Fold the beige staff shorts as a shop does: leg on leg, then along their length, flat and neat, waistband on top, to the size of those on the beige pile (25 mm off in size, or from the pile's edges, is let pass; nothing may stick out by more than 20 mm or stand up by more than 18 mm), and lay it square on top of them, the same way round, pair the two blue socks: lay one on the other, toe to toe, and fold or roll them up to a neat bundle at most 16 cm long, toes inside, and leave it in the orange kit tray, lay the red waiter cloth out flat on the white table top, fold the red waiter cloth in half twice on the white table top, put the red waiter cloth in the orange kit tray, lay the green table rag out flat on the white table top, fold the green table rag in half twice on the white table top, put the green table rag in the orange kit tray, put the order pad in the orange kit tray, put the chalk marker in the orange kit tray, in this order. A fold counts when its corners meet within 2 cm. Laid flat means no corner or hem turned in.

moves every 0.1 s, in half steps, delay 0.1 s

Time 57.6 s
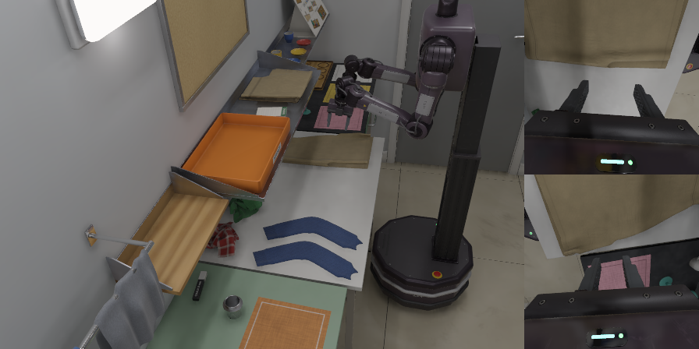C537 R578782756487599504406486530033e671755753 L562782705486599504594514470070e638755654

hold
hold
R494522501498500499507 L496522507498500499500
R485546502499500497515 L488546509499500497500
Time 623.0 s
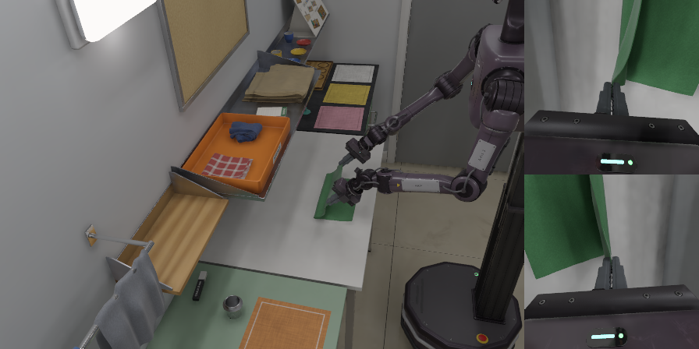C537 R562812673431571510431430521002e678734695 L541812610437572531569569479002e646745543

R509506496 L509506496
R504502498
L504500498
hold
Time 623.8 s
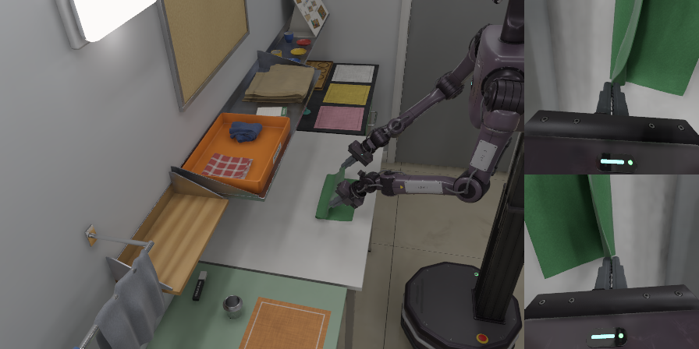C537 R564814673431571510431430521002e679735695 L543814610437571531568570479002e648746542

R508498498 L507500497
R515498495502500501500 L512500496
R520500494 L517500496
R524500491 L520502494
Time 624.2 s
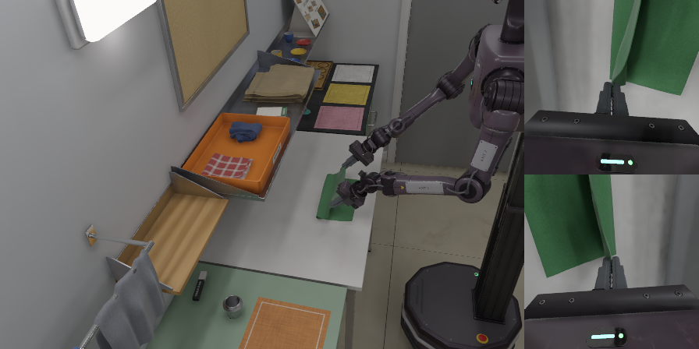C537 R565814672430571510432430521002e681735695 L544814609437571531568570479002e649746541

R526498492499500502500 L521502492501500503500e517502499
R523500493 L520502494
R520500494501500503500 L518500494
R514498497 L512500496
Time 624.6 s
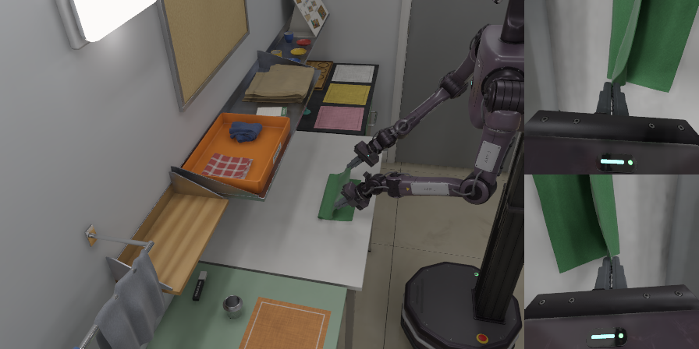C537 R571814671430571510432430521002e684735696 L548815608436570531567571479002e653746540

R509498496 L507500497
hold
L504500498
hold
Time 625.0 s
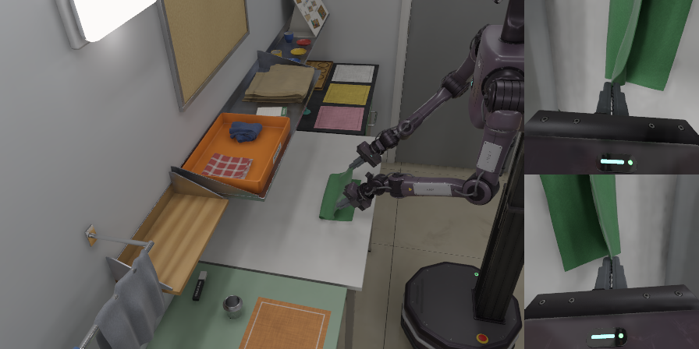C537 R572814670429570510433429521002e686735697 L550815608436570531567571479002e654746539

hold
R506500499 L504500498
R506502499 L507504497
R508506498502500501500 L511510497501500503500
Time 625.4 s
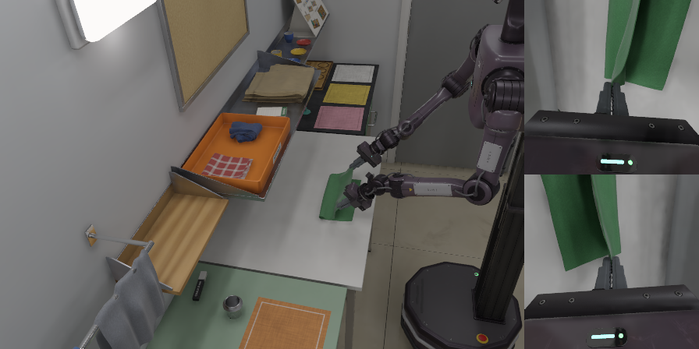C537 R573814670429570510433429521002e686735697 L550815607436570531567571479002e654746539

R511510497 L517514496
R514512497501500503500 L519518495501500503500
R517514496500500504500 L519518495502500504500
R517516496501500506500 L521520497502500504500
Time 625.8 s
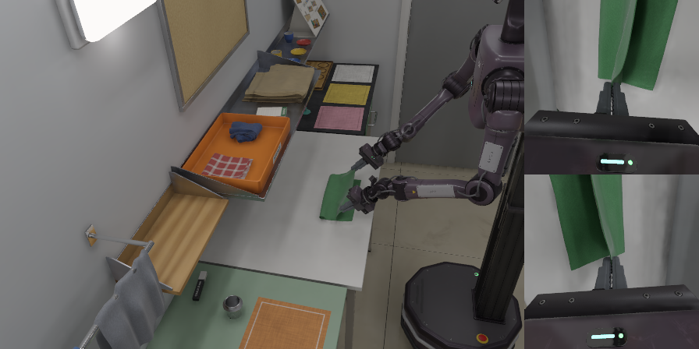C537 R575817670428569511434428520002e687735696 L554819607434569531566572480002e656746538

R514518497 L519520495501500503500
R514520497502500504500 L519520495500500504500
R514522497 L517520496501500506500
R514524497501500503500e494506491 L517518496
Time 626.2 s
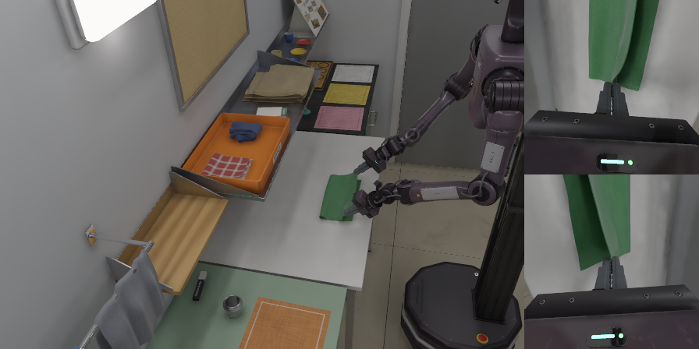C537 R578822669426566511436426519002e688736694 L558824606432566532564574480002e658746538

R512524496501500506500 L517516496502500504500
R510522499 L515516495
R508520498501500503500 L512512496501500503500
R506514499 L508506498501500503500
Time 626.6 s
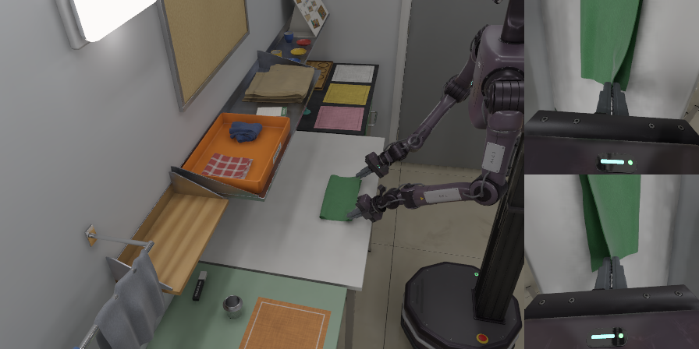C537 R580827669424564512438424519002e687738692 L560828605431564533562576481002e659747538

R506508499 L506504499
R503502499
R501500498
L500498500
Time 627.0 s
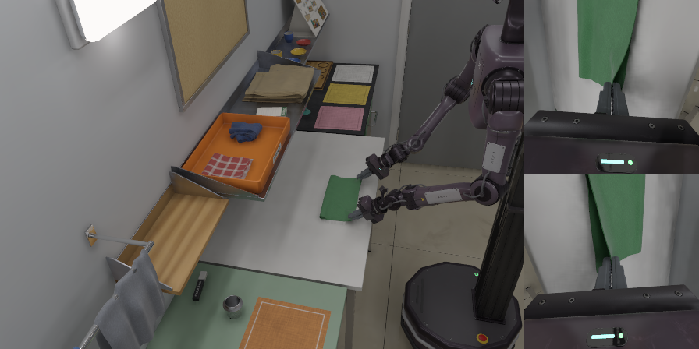C537 R581829669424564512439423519002e687739691 L561829605430564533561577481002e660747539

hold
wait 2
R501498498502500501514 L501498498500500500514
R500496500502500501520 L500496500500500500520
R497492501 L497494501
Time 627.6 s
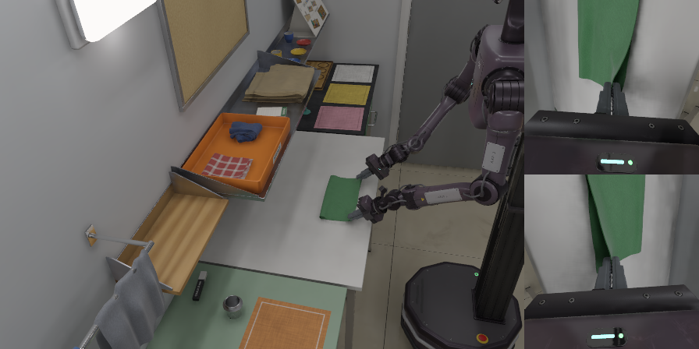C537 R581829669424564512439423519002e687739690 L561829605430564533561577481002e660747539

R494490501 L494490501
R494490501 L494490501
R497490501 L496492500
R507492500 L505494496
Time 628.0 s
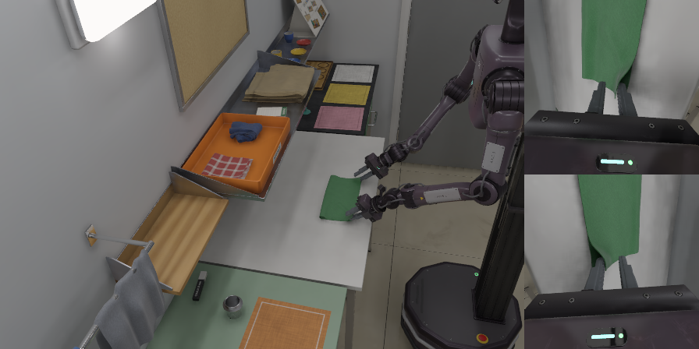C537 R579827669424564512439423518022e687738691 L560827606430564533561577481022e659747539

R517496499 L515494491
R524494496 L523494489
R525492494 L523492489
R525488494 L522488490
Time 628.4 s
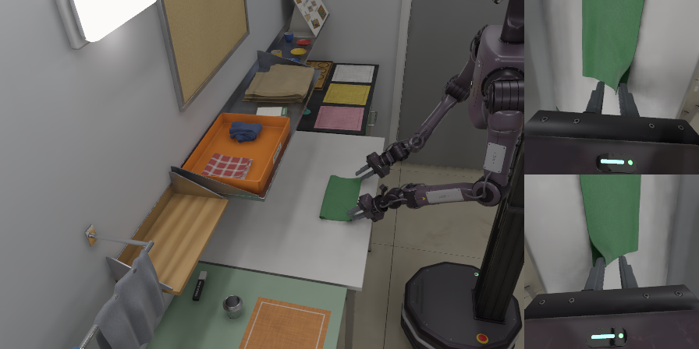C537 R582826669424564512439423518022e689738692 L562826604430564533561577481022e662746537

R522484495 L520484491
R517480496 L516480493
R510478499 L508478495
R503484499 L504484498
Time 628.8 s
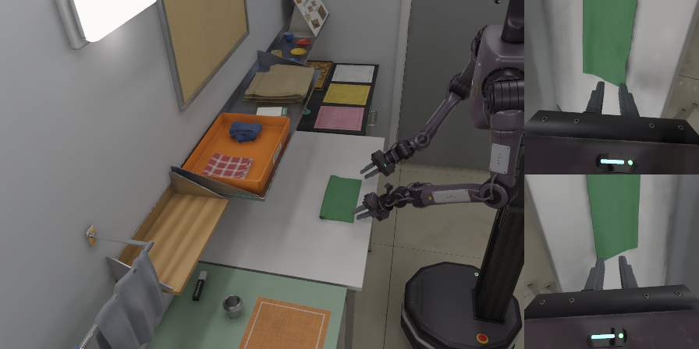C537 R587823668424564512439423518022e693737695 L566823603430564533561577481022e666746533

hold
hold
R501498498
hold
R504498498 L502498501500498500500
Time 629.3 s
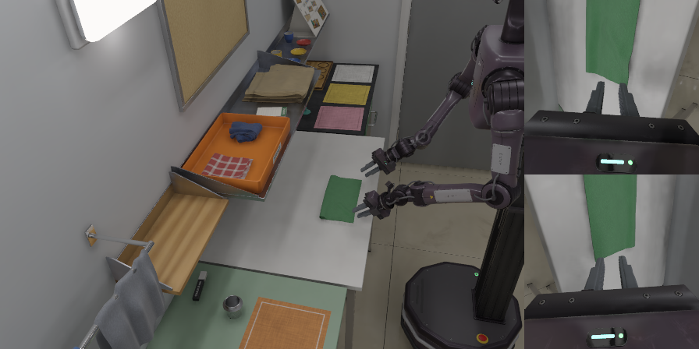C537 R587821668424564512439423518022e693736696 L567821602430564533561577481022e666745532

R504498498499500502500 L501496503501496498503
R507496497501500503500 L500490504502494497500
R509492496501500503503 L499486506503490495507
R513490494501498506500 L499484509504484490500
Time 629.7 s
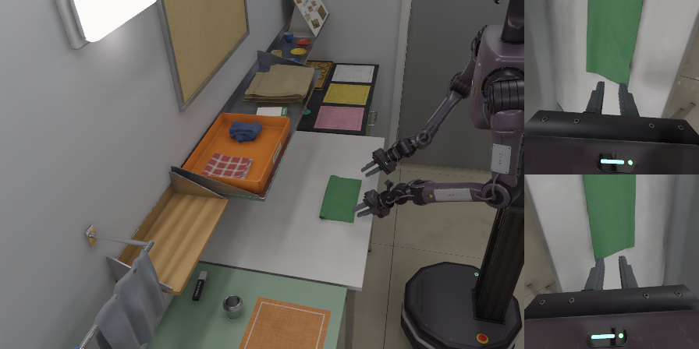C537 R587821668423563512440422518022e694736696 L566820603430565531563576483022e667746533

R515490491502498508500 L499482509505482489505
R516488489502498508500 L497478512505480489500
R516486489502500508505 L496476514506478487505
R518488490502500508500 L497476517506476487500
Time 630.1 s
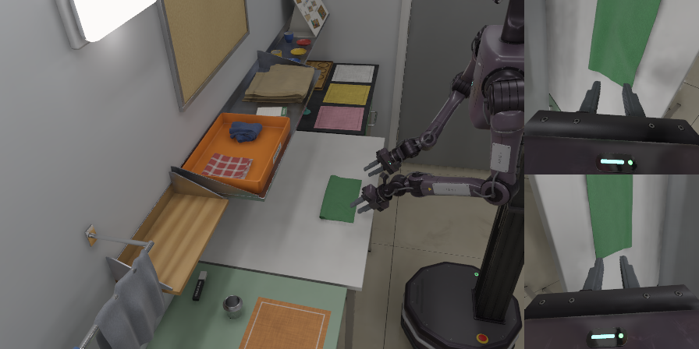C537 R590819666420559512443419517025e696736696 L566817605432569524570571495034e668746538

R517488487502498508500 L497476517506476487505
R517488487502498508500 L498478515504478486500
R516488489502498508500 L498480515504478486505
R517488487502498508500 L497482517506476487500
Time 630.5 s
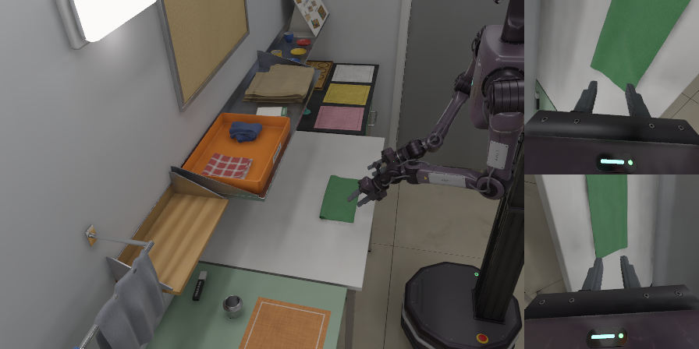C537 R594816664417554512448416515027e699736696 L565812609436575515577563511044e667747547

R516488486502498508503 L498484515506476487505
R516488486502498508500 L495484516506476487500
R516488486501500510504 L497486517507478485504
R516490486501500510500 L498488518505478484500
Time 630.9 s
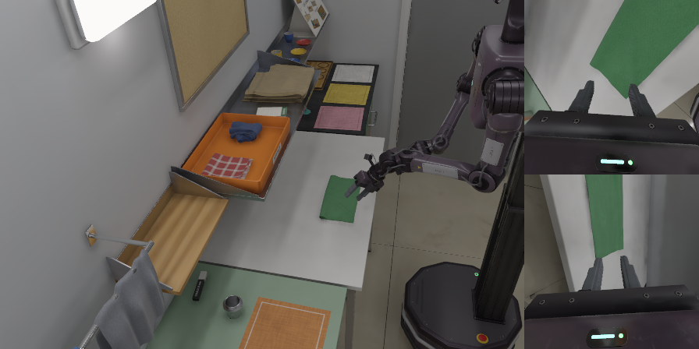C537 R597814661413549511453413513030e701736696 L564808613442581508579554527054e664747556

R514490485502498508500 L497490517504476486505e460494530
R515490483502498508500 L497490517506476487500e453494518
R514492485502498508500 L496490514506480487500e457494513
R509494489502500504503 L499494509503488492500e467496501
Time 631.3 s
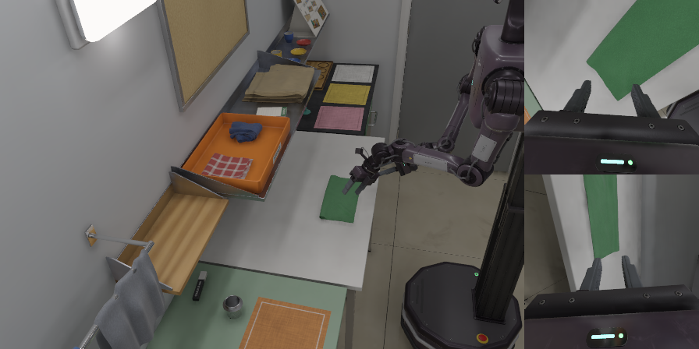C537 R600812658410542511459410512031e703737694 L563806618451587502579544544063e657746563

Le476500485
L501498498501498498504e481500481
R507496493501498503500 L500494504504490493500e479496503
R510492487501498506500 L499492513505484489500
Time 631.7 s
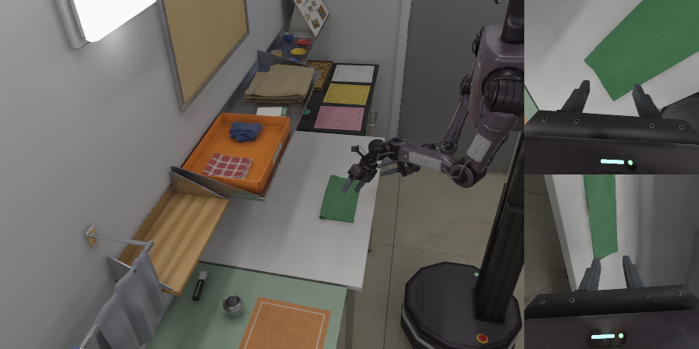C537 R601811657409541511460409511034e704737693 L563805619454589500577540549067e651745561

R508494491 L498494511503488492500e479494515
R504498498501500503500 Le482498491
R504498498501500503503 L501498498500498500504e484498483
R507494488501500503500 L500494507503490495500e482494506
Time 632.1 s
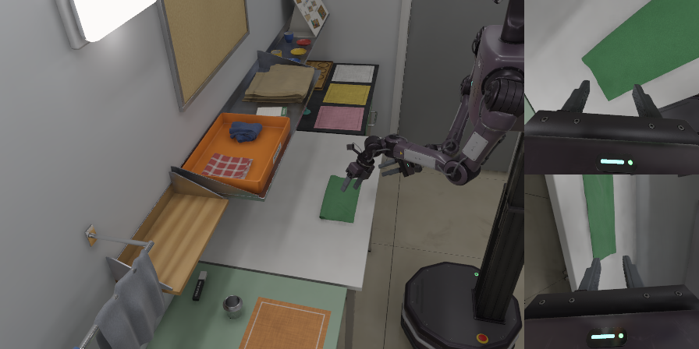C537 R602811656408538511463408511034e704737692 L562805621459591498575535556067e647744562

R511494486501500506500 L499492513506482490500
R508496491 L500494512e484492518
R504498498499500502503 L501496503501496498500e487498494
R502498497 L503498499501498498505e486498489
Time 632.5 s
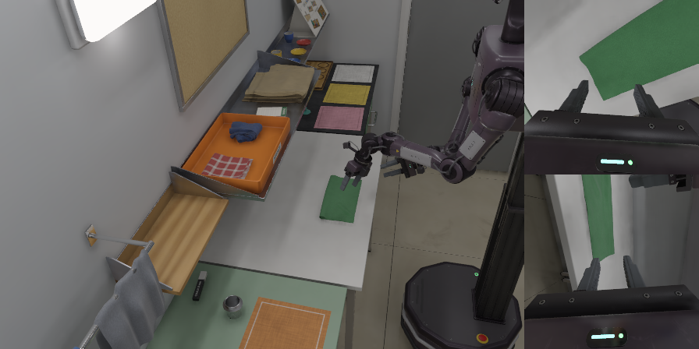C537 R604810654407536511465407510037e705738691 L562804624463593497572530563071e643743564

R506494490501498503500 L500496504501490494500e485494509
R509492485503498507500 L497494512505484489500
R506496490 L499494513504488493500e486492519
R503498495 Le489496495
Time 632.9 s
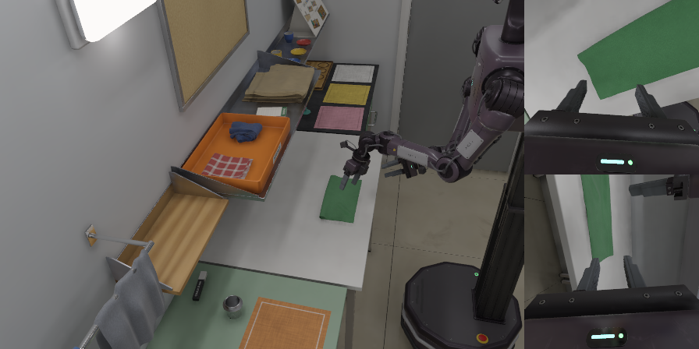C537 R605809653406533510467406509037e705738690 L561803625468595496568526568076e640742566

R502498497500500500503 L501498498501498498504
R506496490501500503500 L501496506504490493500e488494511
R509492485501498506500 L500494514505482489500
R509494489 L500494512503488492500
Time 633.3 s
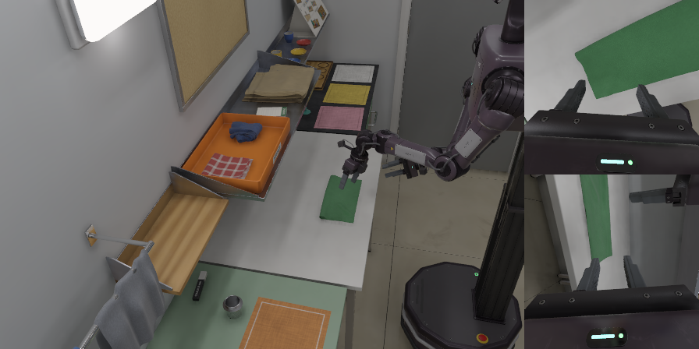C537 R605809652406532510469405509037e706739689 L561803627471596496565523572080e638741566

Le493496500
R502498497 L501500498500498500505
R505496489501500503500 L500496504503490495500
R508494484501500506500 L499494513506484490500e485488524
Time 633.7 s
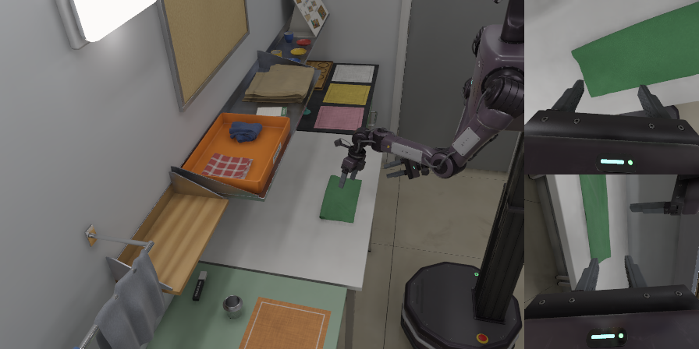C537 R606808651405531509470405509040e706739689 L561802629475597495561520576085e636740568

R507494488501500506500 L499494513504488493500e484490511
Le488496497
Le490500489
R502500497500500500503 L502498497501500498504
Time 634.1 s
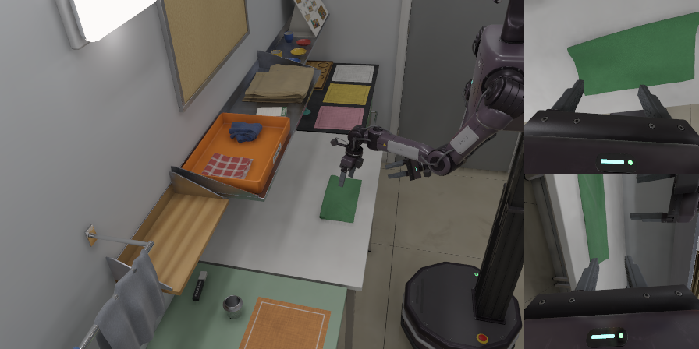C537 R607807648404528510473404508040e706740687 L560802631480598495556516582085e634738570

R504498493501500503500 L501498503502494497500e488494504
R508494486501498506500 L500496514504484490500e485486521
R507494485 L499496513504484490500e487486525
R505496491501500503500 Le489492510
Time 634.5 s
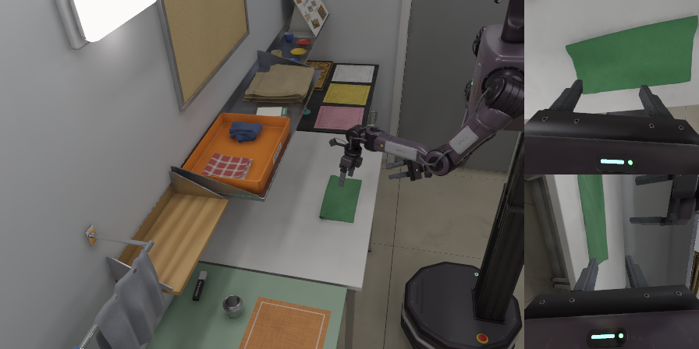C537 R608807647404526509475404507043e707740686 L560802633484599495551513585089e632737570

hold
Le490498494
R501498494 L502496501502496497505
R506496487501500503500 L498496511505486491500
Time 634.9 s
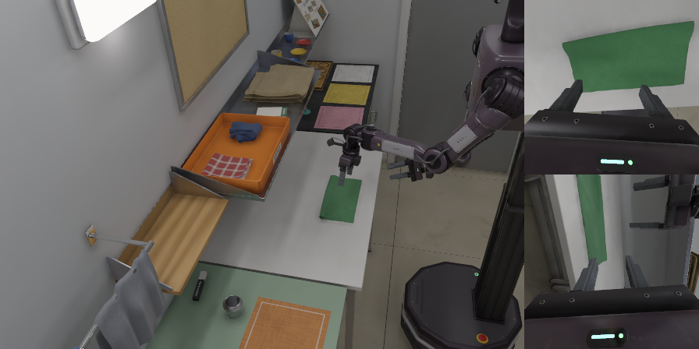C537 R609806646403525509476403507043e707740685 L560801634486599495549511586089e630737570

R508496484501498506500 L500496519505484491500e483480527
L503498511501490494500e483484513
R502498497 Le486492503
R503496495500500500503 L501498498501498498503
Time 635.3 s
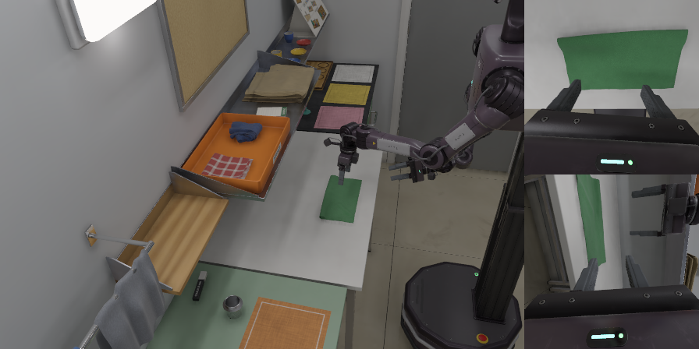C537 R609806644403522508478403507043e707741684 L560801637491600497541507591094e628734574

R506496490501500503500 L499496506503492495500
R507496485501500506500 L500496514505486491500
L501498510
R502498497 Le483488504
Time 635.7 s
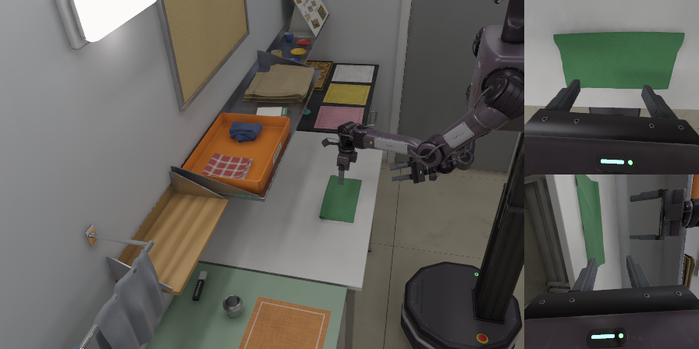C537 R610806642402520508480402506046e707742682 L560801638495600498536504593097e626732577

L501498498500500500500
R504498493501500503500 L500498500501496498503
R505496489 L500498507503490495500
R504496490 L502498508503492495500
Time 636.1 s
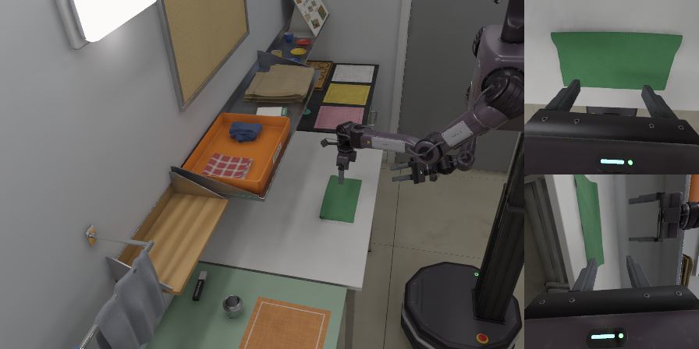C537 R611805642402519508481402506046e707742682 L559801639497600498534503594097e624730577

R503498495501500503500 L502498504502494497500
Re490502501
hold
hold
